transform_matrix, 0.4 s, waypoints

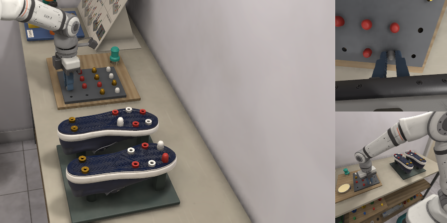R 425 380 820, 1 0 -100, 21 -98 0, 15. Base. Camera 281 -868 1663, 30 74 -60, 95 -31 10
matrix: 0.978 0.208 0.010 0.425 0.208 -0.978 -0.002 0.380 0.009 0.004 -1.000 0.820; gripper: 0.015
base: 0.000 0.000 0.000

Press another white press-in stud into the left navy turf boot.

matrix: 0.978 0.208 0.010 0.425 0.208 -0.978 -0.002 0.380 0.010 0.004 -1.000 0.828; gripper: 0.000
